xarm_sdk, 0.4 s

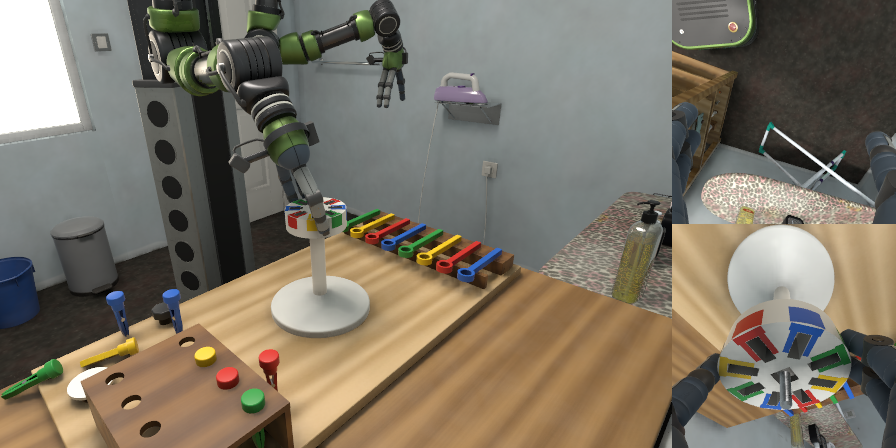R 391 -382 196, 20 18 -96, -66 75 0, 87, tips 0 -53 145, 12 50 147, -12 52 146. L 330 382 260, 0 0 -100, 17 99 0, 126, tips 0 75 145, 12 -74 147, -12 -74 147. Base. Camera 655 -944 449, -34 85 -41, 93 36 -3
right.set_servo_cartesian([390.9, -382.1, 195.5, 179.8, 15.4, -138.5])
right.set_gripper_position(588)
right.move_thumb(0.0, -53.1, 145.2)
right.move_index(11.5, 50.2, 146.6)
right.move_middle(-11.5, 52.2, 146.4)
left.set_servo_cartesian([329.5, 381.9, 260.0, -179.9, 0.2, 170.4])
left.set_gripper_position(850)
left.move_thumb(0.0, 75.2, 145.4)
left.move_index(11.5, -74.1, 146.5)
left.move_middle(-11.5, -74.1, 146.5)
base.move(0.0, 0.0, 0.0)

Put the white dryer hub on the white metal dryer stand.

right.set_servo_cartesian([390.5, -381.4, 192.6, 179.9, 15.4, -138.5])
right.set_gripper_position(601)
right.move_thumb(0.0, -54.9, 145.1)
right.move_index(11.5, 51.9, 146.6)
right.move_middle(-11.5, 53.9, 146.3)
left.set_servo_cartesian([329.4, 382.0, 260.0, -179.9, 0.2, 170.4])
base.move(-0.1, -0.1, 0.0)
